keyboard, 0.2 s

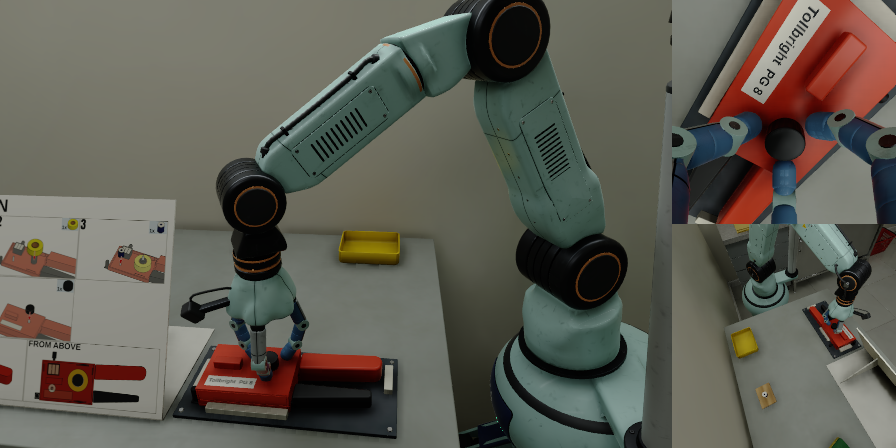R -108 453 491, -1 100 1, 3 -1 100, 35, tips 0 -26 147, 22 13 147, -22 13 147. Camera 508, -1 44 90, 100 3 0

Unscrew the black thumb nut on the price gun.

> e23
